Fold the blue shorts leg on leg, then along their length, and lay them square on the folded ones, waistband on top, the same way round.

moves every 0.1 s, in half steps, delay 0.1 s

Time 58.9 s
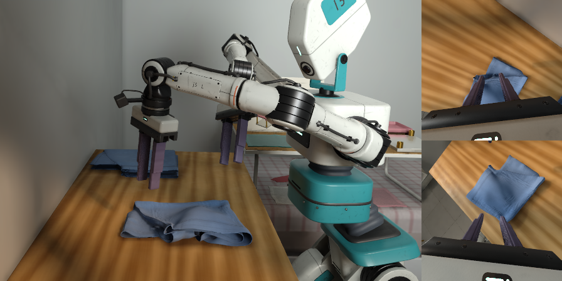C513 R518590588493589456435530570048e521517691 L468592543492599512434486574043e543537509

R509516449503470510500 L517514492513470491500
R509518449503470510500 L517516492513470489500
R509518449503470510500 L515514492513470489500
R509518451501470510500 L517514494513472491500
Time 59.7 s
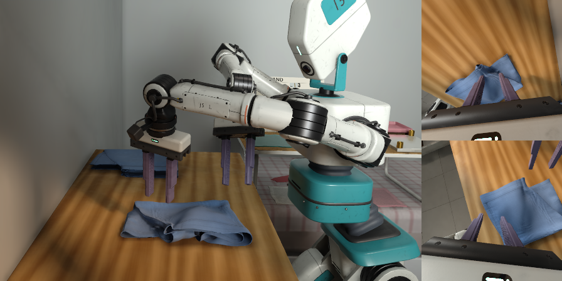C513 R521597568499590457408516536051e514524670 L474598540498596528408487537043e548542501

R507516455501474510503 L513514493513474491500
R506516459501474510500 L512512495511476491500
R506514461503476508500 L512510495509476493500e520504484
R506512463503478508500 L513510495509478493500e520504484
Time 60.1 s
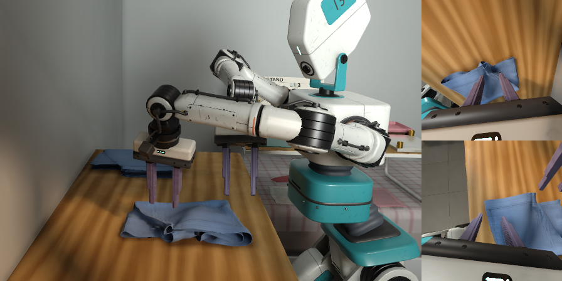C513 R523601558501591460402509516055e514528659 L477601539498593537402492516043e552545497

R504512465501480508500 L512508495509480493500e517506486
R505512469501480506500 L510510495509482493500
R505510471501482506500 L508508495510484495500
R503508474501484506500 L508508495508484495500
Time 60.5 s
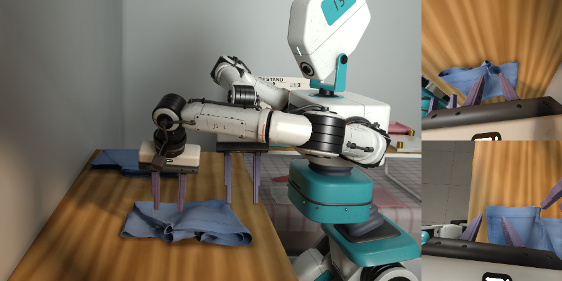C513 R524604549503592462400503498055e515533649 L480603537496590544400497498043e557547493

R504508477500488504500 L506506497506486495500
R503504488500494502500 L504504500
hold
L500500500500500500500
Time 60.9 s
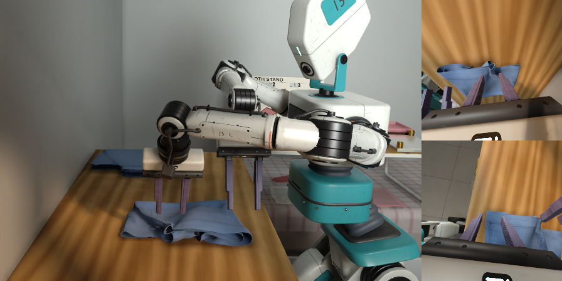C513 R525605546504593463400500491055e515535645 L481604537495588547400500490043e558548491

R498500500
R498502500 L500502500
R500514498 L500510502
R500526496 L501522506
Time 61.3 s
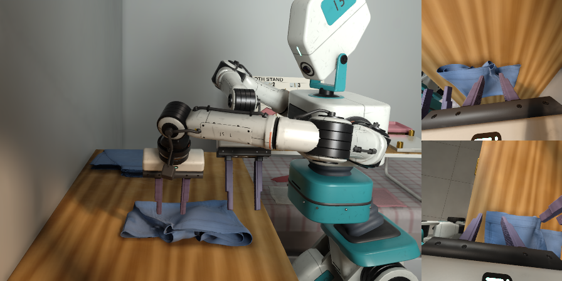C513 R525607546504593463400500491055e515535645 L481605537495588547400500490043e558549491

R501538494 L499532508
R502544496 L499538510
R501546494 L501540512
R501546494 L501538510
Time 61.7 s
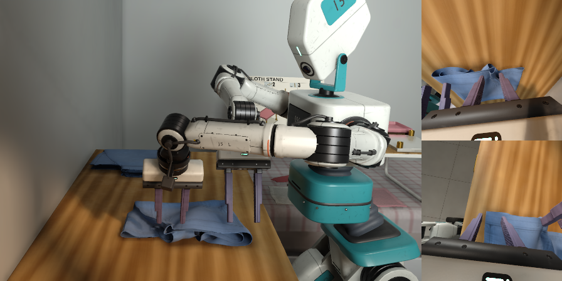C513 R525614545504593463400500491055e515538644 L481612539495588547400500490043e558551491

R501538494e501510490 L499532508
R500530498500500500493 L499526508500500500495
R498516498 L501514506
R496506498500500500485 L502506502500500500489
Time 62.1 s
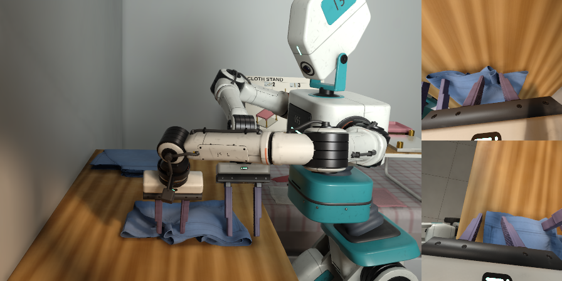C513 R525622544504593463400500491055e514541641 L481618541495588547400500490043e557553491

R496502500
R498502500500498500490 L502500500500500500494
R496502500500500500490 L504500500
R496500500500500500493 L502500500500500500493
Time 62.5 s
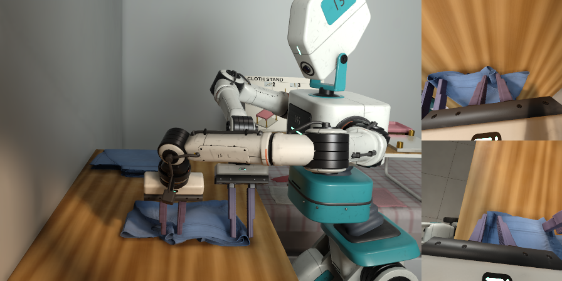C513 R524622543503593462400500491030e514542641 L482619541495588547400500491026e558554491

R496500498 L502500500
R496502498500500500490 L502500500500500500495
R496502500500500500490 L502500500
R496502500500500500490 L502500500500500500495
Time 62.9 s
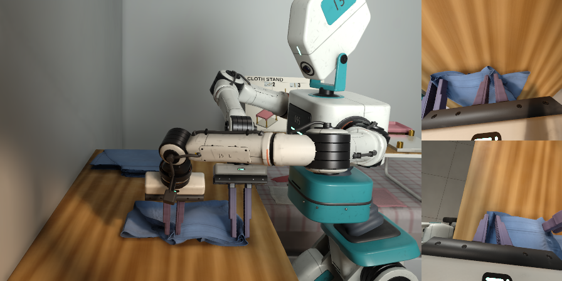C513 R523622543503593462400499490015e514542641 L482619541495588547400500491014e558554491

R496502500500500498494 L502500500
R496502498 L502500500
hold
hold
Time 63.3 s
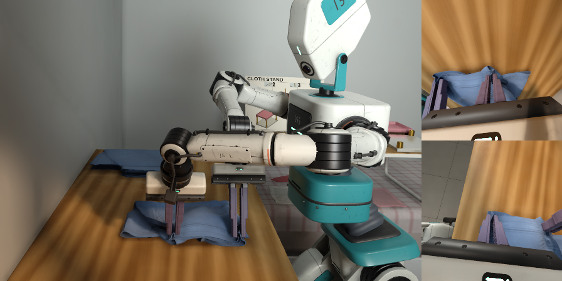C513 R522622543504593462400500490009e514543642 L483619541495588547400500491008e558554490

hold
R498502500500500500495 L500500500500500500495
hold
hold
R500502500
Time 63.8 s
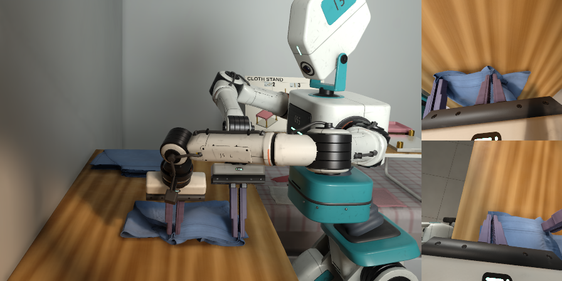C513 R522622543504592462400500490006e514543642 L483619541495588547400500491008e558554490

hold
hold
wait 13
R500488504 L498488504
R499474510498500500500 L499474508
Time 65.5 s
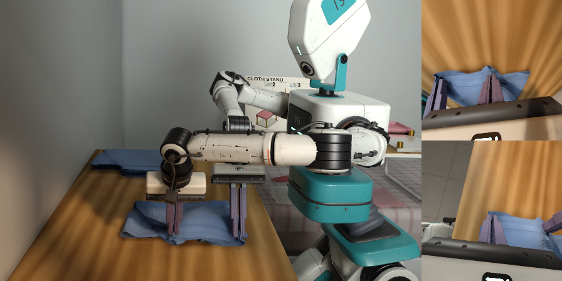C513 R522622543504592462400500490006e514542642 L483618541495588547400500491003e558553490

R500462514496500500500 L500464514498500500500e497478506
R498456518496500500500 L500458518
R499452524496500498500 L499454524
R499448526494500499500 L499452528498500498500
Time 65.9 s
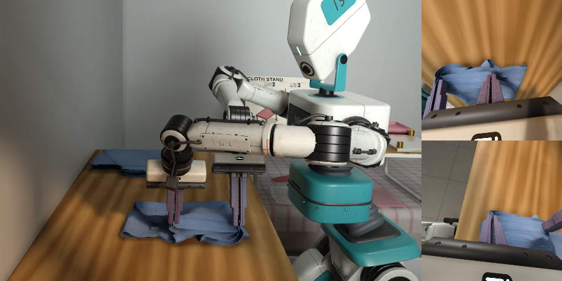C513 R522613547503591460400499490006e513538649 L483610544495589546400499490003e558549492

R497446532494500499500 L498448534
R498444538494500499500 L498446538498500500500
R499444544494500499500 L497448545498500500500
R497446551492500499500 L497448551496500500500e479462528
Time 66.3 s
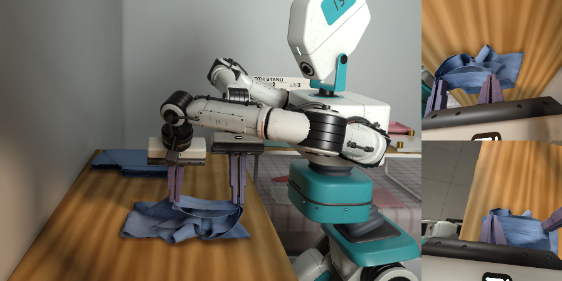C513 R521603553504589455400500491006e511533658 L482600551496590544400500490003e555545494

R496444561490500497500 L494446561492500499500
R496442571486500498500 L494444571488500499500
R495442581484498498500 L493444581486500500500
R495444587484498498500e513506619 L493446587486500500500
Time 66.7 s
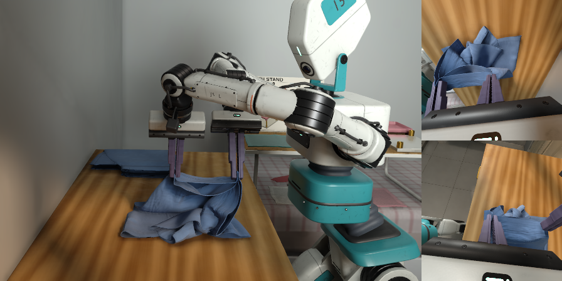C513 R520589569504584446400499491006e511531684 L481587566496593537400500490003e547533507

R494452593486500498500 L494454593488500499500
R494460595486500498500 L494462595488500499500e463456588
R494474593486500498500 L492474593488500499500
R495486587486500498500 L493488587488500499500
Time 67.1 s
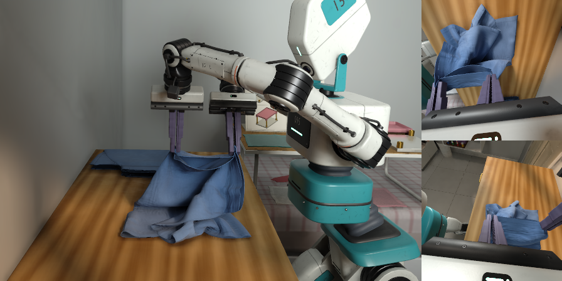C513 R519579587505577437400499491006e515534704 L480578584497596529400500491003e541526520

R495498581486498498500 L494498579492500501500
R494504577486498498500 L494504575494500501500
R496508571486500498500 L494508571494500501500
R497512567486500498500 L495512567494500501500e485498570
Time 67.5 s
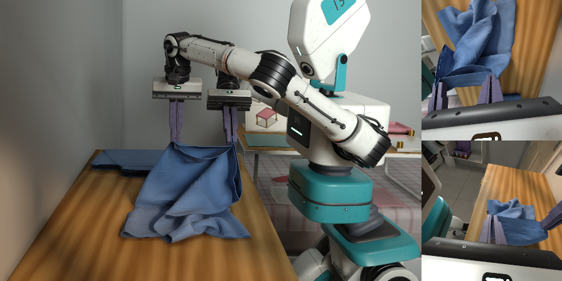C513 R518578607507568427400499491006e528549731 L478577605498598521400500491003e533523542

R497516563488500497500 L496514561496500500500e489498566
R496518557490500499500 L496516555496500500500
R497520551490498499500 L495520549496500500500
R499520544492498499500 L497520545496500500500
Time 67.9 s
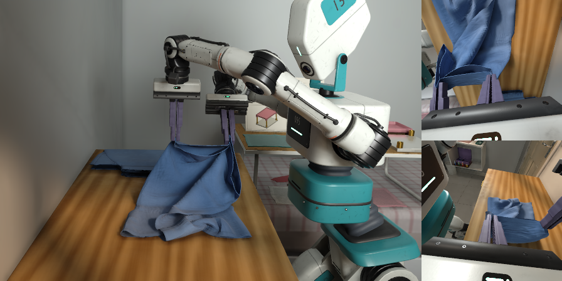C513 R517581619507561421400500491006e539557741 L478579616498599517400500491003e532524553

R498520538494500499500 L498518536
R499518530494500499500 L497516528498500502500
R500512518 L498510516
L499504506498500500500
